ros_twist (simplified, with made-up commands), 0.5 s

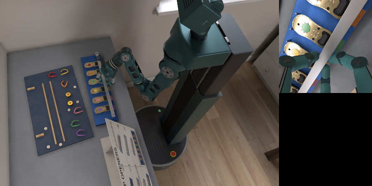R 362 -195 57, 20 2 -98, -98 -3 -20, 18, tips 0 -22 152, 12 7 150, -14 8 151. Base. Camera 419 488 1135, -19 -46 -87, -97 24 9

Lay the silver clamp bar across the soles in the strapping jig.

twist: {linear: {x: -0.001, y: 0.000, z: -0.023}, angular: {x: 0.00, y: 0.00, z: 0.00}}
gripper: {position: 0.003}
thumb: {thumb_x: 0.000, thumb_y: 0.000, thumb_z: 0.000}
index: {index_x: 0.002, index_y: 0.002, index_z: 0.000}
middle: {middle_x: 0.000, middle_y: 0.000, middle_z: 0.000}
cmd_vel: {linear: {x: 0.000, y: 0.000}, angular: {z: 0.000}}
